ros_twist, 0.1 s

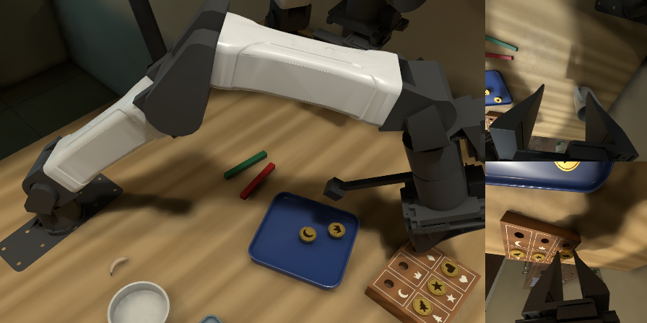R 519 -24 48, 37 21 -91, -52 86 -1, 24. L 254 155 154, -2 4 -100, 1 100 4, 75. Camera 555 -460 582, -43 54 -72, 78 63 0

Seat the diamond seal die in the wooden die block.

right_twist: {linear: {x: -0.004, y: -0.002, z: -0.014}, angular: {x: 0.00, y: 0.00, z: 0.00}}
right_gripper: {position: 0.021}
left_twist: {linear: {x: 0.000, y: 0.000, z: 0.000}, angular: {x: 0.00, y: 0.00, z: 0.00}}
left_gripper: {position: 0.075}
